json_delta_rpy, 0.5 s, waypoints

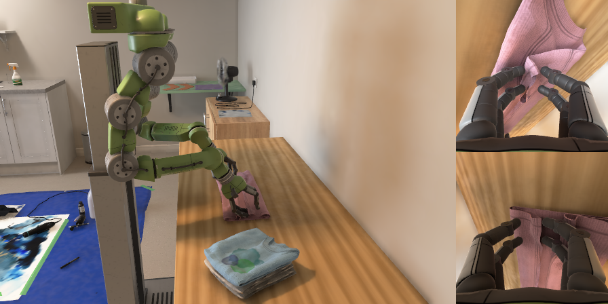R 397 -151 31, 57 0 -82, -82 1 -57, 34, tips 18 -25 147, 18 25 146, -18 26 147, -18 -25 147. L 353 132 39, 53 0 -85, 73 51 46, 24, tips 19 21 145, 18 -19 145, -18 -19 145, -18 19 145. Base. Camera 168 -1335 688, 11 93 -34, 99 -12 -1

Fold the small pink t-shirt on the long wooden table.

{"right": {"position": {"x": -0.5, "y": 0.2, "z": 5.2}, "thumb": {"thumb_x": 0.0, "thumb_y": -0.6, "thumb_z": -0.2}, "index": {"index_x": 0.0, "index_y": 0.7, "index_z": -0.4}, "middle": {"middle_x": 0.0, "middle_y": -0.4, "middle_z": 0.8}, "ring": {"ring_x": 0.0, "ring_y": -0.2, "ring_z": 0.1}}, "left": {"position": {"x": -4.1, "y": 1.3, "z": 4.0}, "grip": 0.26, "thumb": {"thumb_x": 0.0, "thumb_y": 3.7, "thumb_z": 1.8}, "index": {"index_x": 0.0, "index_y": -5.6, "index_z": 2.3}, "middle": {"middle_x": 0.0, "middle_y": -5.7, "middle_z": 2.3}, "ring": {"ring_x": 0.0, "ring_y": 6.5, "ring_z": 1.6}}}
